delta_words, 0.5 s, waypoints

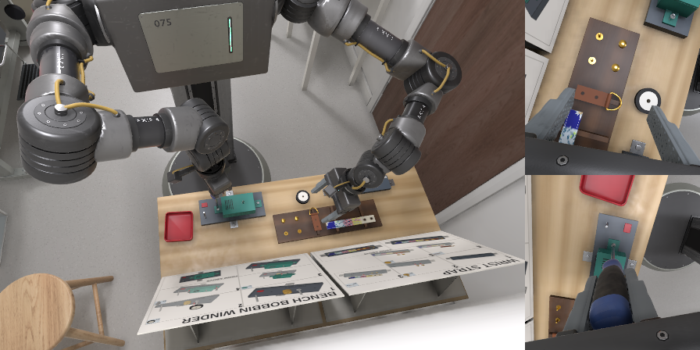R -85 825 359, 0 100 0, -57 0 82, 29. L 215 907 351, -41 91 -11, -26 0 97, 82. Base. Camera 1002, 5 90 44, 100 -5 0

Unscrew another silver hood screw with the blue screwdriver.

R left 1 down 7 near 1 cw 41 close 27 L right 0 B500500500
